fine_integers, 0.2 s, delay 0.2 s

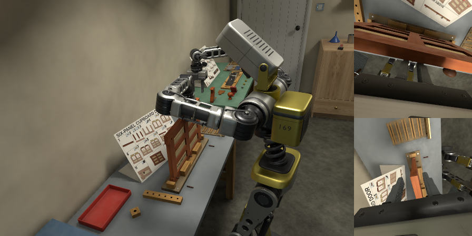R 498 -197 362, 0 0 -100, -98 -21 0, 45. L 427 24 301, 0 0 -100, 21 -98 0, 20. Base. Camera -253 991 947, 54 -69 -48, -81 -57 -9
49815,-19699,36194,24405,-19766,-28,4516,42738,2445,30100,31230,3271,59,1957,0,0,0

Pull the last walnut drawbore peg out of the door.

49823,-19699,36187,24404,-19766,-32,4516,42767,2454,29603,31227,3266,67,1957,-11,-1,0
